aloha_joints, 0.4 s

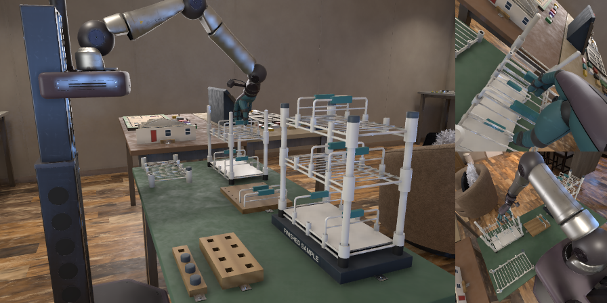R joints -1 70 1 64 -132 -58 59, 625 139 259, -1 5 -100, -3 100 5, 73, tips 15 3 125, 24 91 126, 6 91 125, -10 40 66, -21 39 59. Torso joints 886. Base. Camera 83 -1282 481, 31 92 -23, 95 -32 -1
[-0.014, 1.219, 0.018, 1.113, -2.300, -1.012, 1.028, 0.76, 0.015, 0.003, 0.125, 0.024, 0.091, 0.126, 0.006, 0.091, 0.125, -0.010, 0.040, 0.066, -0.021, 0.039, 0.059, 0.886, 0.000, 0.000, 0.000]

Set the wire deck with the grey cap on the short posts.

[-0.017, 1.192, 0.013, 1.126, -2.301, -1.022, 1.038, 0.77, 0.015, 0.002, 0.125, 0.024, 0.091, 0.126, 0.006, 0.091, 0.125, -0.010, 0.040, 0.067, -0.021, 0.039, 0.059, 0.887, 0.000, 0.000, 0.000]
